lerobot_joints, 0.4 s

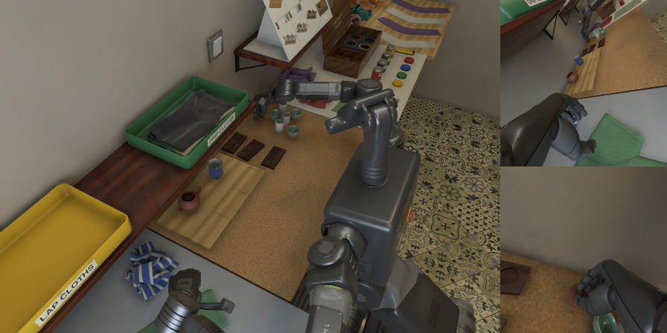R joints 85 67 -79 91 52 -56 56, 613 -435 50, 12 2 -99, 93 -36 10, 6, tips 16 38 124, 21 57 125, 4 60 126, -12 54 122, -27 55 109. L joints 70 108 -63 117 132 -57 -57, 349 392 124, 6 -8 -99, -56 82 -10, 46, tips 15 -16 124, 21 -77 125, 4 -78 125, -13 -78 122, -28 -80 109. Torso joints 174. Base. Camera 13 690 1047, 35 -60 -72, -87 -49 0
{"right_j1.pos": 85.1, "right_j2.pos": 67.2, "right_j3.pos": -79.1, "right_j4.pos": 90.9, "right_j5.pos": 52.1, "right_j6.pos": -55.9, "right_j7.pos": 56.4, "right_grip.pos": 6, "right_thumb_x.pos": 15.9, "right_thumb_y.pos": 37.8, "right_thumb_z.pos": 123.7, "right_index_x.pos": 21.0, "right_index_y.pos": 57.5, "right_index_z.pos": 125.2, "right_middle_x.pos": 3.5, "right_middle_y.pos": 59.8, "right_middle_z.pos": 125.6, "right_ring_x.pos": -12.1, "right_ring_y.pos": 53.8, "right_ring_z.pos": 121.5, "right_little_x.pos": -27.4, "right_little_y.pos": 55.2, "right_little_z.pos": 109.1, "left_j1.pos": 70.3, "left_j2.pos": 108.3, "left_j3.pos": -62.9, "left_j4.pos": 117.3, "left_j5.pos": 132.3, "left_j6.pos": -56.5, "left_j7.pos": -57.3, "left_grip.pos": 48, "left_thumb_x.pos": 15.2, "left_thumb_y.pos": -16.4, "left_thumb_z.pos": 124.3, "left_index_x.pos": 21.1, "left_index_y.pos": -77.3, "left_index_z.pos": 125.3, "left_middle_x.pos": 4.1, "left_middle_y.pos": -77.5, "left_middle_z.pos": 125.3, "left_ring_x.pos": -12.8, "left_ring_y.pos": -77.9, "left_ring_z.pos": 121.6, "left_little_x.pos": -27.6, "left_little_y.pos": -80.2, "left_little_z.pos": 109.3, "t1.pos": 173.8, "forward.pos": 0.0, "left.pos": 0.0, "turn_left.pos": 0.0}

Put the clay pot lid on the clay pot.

{"right_j1.pos": 86.1, "right_j2.pos": 66.9, "right_j3.pos": -80.3, "right_j4.pos": 100.1, "right_j5.pos": 48.3, "right_j6.pos": -60.1, "right_j7.pos": 63.0, "right_grip.pos": 0, "right_thumb_x.pos": 16.4, "right_thumb_y.pos": 43.6, "right_thumb_z.pos": 122.2, "right_index_x.pos": 20.2, "right_index_y.pos": 54.2, "right_index_z.pos": 124.0, "right_middle_x.pos": 3.8, "right_middle_y.pos": 56.7, "right_middle_z.pos": 124.5, "right_ring_x.pos": -12.1, "right_ring_y.pos": 53.7, "right_ring_z.pos": 121.6, "right_little_x.pos": -27.2, "right_little_y.pos": 55.7, "right_little_z.pos": 109.1, "left_j1.pos": 70.1, "left_j2.pos": 108.1, "left_j3.pos": -63.1, "left_j4.pos": 117.2, "left_j5.pos": 132.1, "left_j6.pos": -56.3, "left_j7.pos": -57.4, "left_grip.pos": 48, "left_thumb_x.pos": 15.4, "left_thumb_y.pos": -16.8, "left_thumb_z.pos": 124.3, "left_index_x.pos": 21.1, "left_index_y.pos": -77.0, "left_index_z.pos": 125.3, "left_middle_x.pos": 4.1, "left_middle_y.pos": -77.1, "left_middle_z.pos": 125.2, "left_ring_x.pos": -12.8, "left_ring_y.pos": -77.5, "left_ring_z.pos": 121.6, "left_little_x.pos": -27.5, "left_little_y.pos": -80.2, "left_little_z.pos": 109.3, "t1.pos": 175.2, "forward.pos": -0.1, "left.pos": 0.1, "turn_left.pos": 0.0}
